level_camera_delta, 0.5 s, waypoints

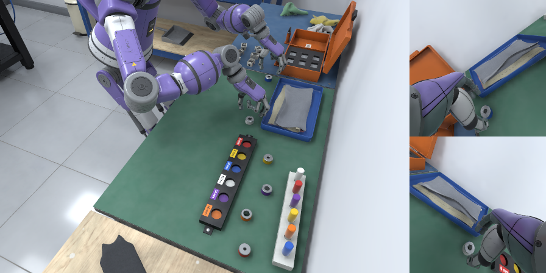R 165 670 759, 0 100 0, 92 0 -39, 57, tips 15 11 124, 24 83 125, 6 84 125, -10 40 66. L 274 670 1018, 0 100 0, -92 0 39, 56, tips 15 -12 124, 24 -84 126, 6 -83 126, -10 -40 66. Base. Camera 731, 0 73 68, 100 0 0

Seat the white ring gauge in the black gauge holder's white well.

R499523498500500500489t499504500i500494500m500494500r501500500 L499523502500500500490t500497500i500505500m500507500r499500500 B500500500
